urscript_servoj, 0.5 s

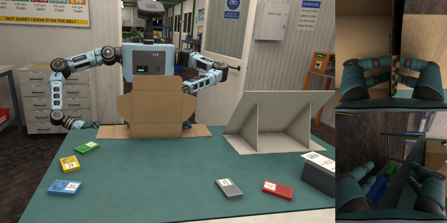R joints 29 78 -72 86 162 -57 -131, 375 -294 795, 17 88 -45, 1 46 89, 69, tips 19 -43 129, 19 43 129, -19 43 129, -19 -43 129. L joints 79 35 -95 96 80 -79 -29, 471 118 851, 1 0 -100, 3 100 0, 0, tips 18 7 105, 19 -5 103, -19 -7 102, -19 5 102. Torso joints 690. Base. Camera 1522 -133 1347, -93 17 -34, 16 99 4
servoj([0.4979, 1.3537, -1.2628, 1.4950, 2.8240, -0.9942, -2.2779]) # right
rq_move(96) # right
set_thumb([0.019, -0.043, 0.129]) # right
set_index([0.019, 0.043, 0.129]) # right
set_middle([-0.019, 0.043, 0.129]) # right
set_ring([-0.019, -0.043, 0.129]) # right
servoj([1.3849, 0.6115, -1.6649, 1.6750, 1.3912, -1.3836, -0.5084]) # left
rq_move(255) # left
set_thumb([0.018, 0.007, 0.105]) # left
set_index([0.019, -0.005, 0.103]) # left
set_middle([-0.019, -0.007, 0.102]) # left
set_ring([-0.019, 0.005, 0.102]) # left
set_torso([0.690])
set_base([0.000, 0.000, 0.0000])

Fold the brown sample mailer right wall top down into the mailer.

servoj([0.5754, 1.5463, -1.1968, 1.8277, 2.6629, -0.8404, -1.9966]) # right
rq_move(97) # right
set_middle([-0.019, 0.042, 0.129]) # right
set_ring([-0.019, -0.042, 0.129]) # right
servoj([1.3718, 0.6050, -1.6718, 1.6589, 1.3916, -1.3747, -0.5172]) # left
set_thumb([0.018, -0.001, 0.098]) # left
set_index([0.019, 0.008, 0.093]) # left
set_middle([-0.019, 0.007, 0.093]) # left
set_ring([-0.019, -0.007, 0.094]) # left
